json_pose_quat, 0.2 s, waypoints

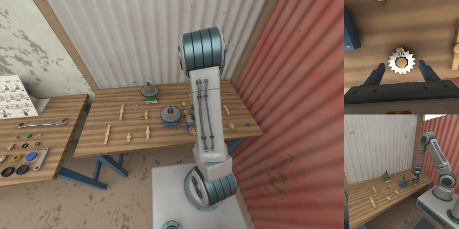R 399 -48 35, 0 0 -100, -3 -100 0, 81. Base. Head -7 52. Camera -3 141 731, 61 -7 -79, -12 -99 0
{"arm": {"position": [0.399, -0.048, 0.035], "rotation": [0.000, 1.000, -0.017, 0.001], "gripper": 0.081}, "base": [0.000, 0.000, 0.000], "head": [-0.119, 0.914]}

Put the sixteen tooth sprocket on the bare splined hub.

{"arm": {"position": [0.401, -0.048, 0.025], "rotation": [0.001, 1.000, -0.017, 0.001]}}
